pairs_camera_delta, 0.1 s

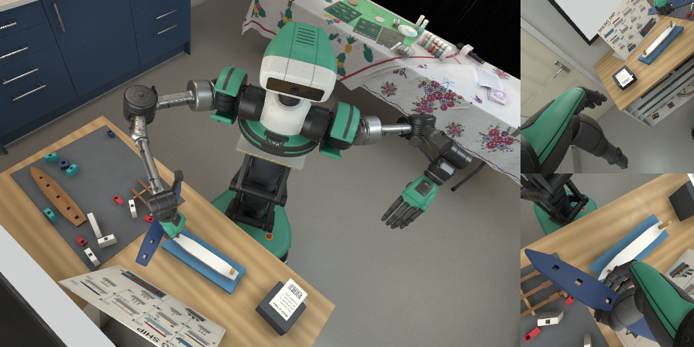R -317 152 1050, -68 18 71, 67 53 51, 42, tips 15 18 124, 21 74 125, 4 74 125, -12 74 121, -28 70 110. L 413 105 981, -17 56 81, 69 -52 50, 96, tips 15 12 123, 21 -106 124, 4 -106 125, -13 -107 122, -28 -104 102. Base. Camera 1146, 17 -56 -81

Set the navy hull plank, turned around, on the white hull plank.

R: position x=+21 y=+8 z=-5 rotation rx=+4.4 ry=-1.8 rz=-8.7 grip=-15 thumb thumb_x=+1 thumb_y=+38 thumb_z=-13 index index_x=-1 index_y=-22 index_z=-6 middle middle_x=+0 middle_y=-14 middle_z=-4 ring ring_x=+0 ring_y=-6 ring_z=-1 little little_x=+0 little_y=+0 little_z=+0 | L: position x=+0 y=+0 z=+0 | base forward=+0 left=+0 turn_left=+0.0
